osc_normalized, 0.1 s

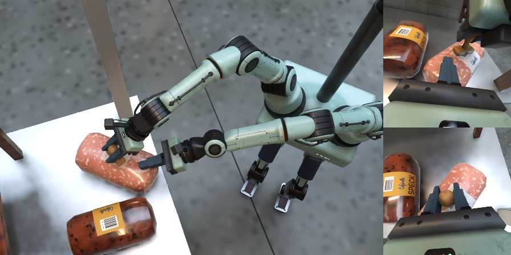R 480 -526 1139, 51 -47 -72, -68 -73 0, 30. L 461 -426 1111, 59 -76 -29, -79 -61 0, 0. Camera 785 -131 2323, -38 -17 -91, -43 90 2

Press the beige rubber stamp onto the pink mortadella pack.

[0.001, 0.002, 0.031, -0.005, -0.005, 0.000, -0.14, 0.000, 0.000, 0.000, 0.000, 0.000, 0.000, 1.00]
